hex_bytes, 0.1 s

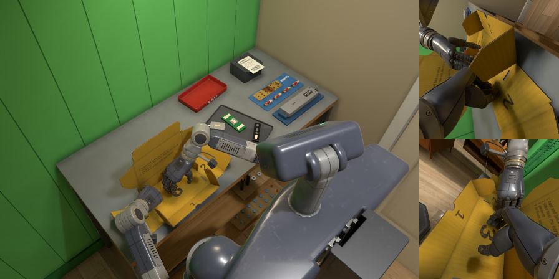R -117 1114 687, 0 100 0, -79 0 -62, 57, tips 16 9 125, 21 80 125, 4 83 126, -12 81 122, -28 82 109. L -238 1125 630, -40 81 43, -73 0 -68, 0, tips 15 -39 124, 21 -52 125, 4 -53 124, -13 -52 121, -28 -51 109. Base. Camera 1147, -1 77 64, 100 1 0

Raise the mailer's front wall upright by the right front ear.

82A78A72D8008008008BC80384A7FF8007DD8008017F38048007DE8008007E08008097FE7F5800800800FFF800800800800800800800800800800800800800800800800800800
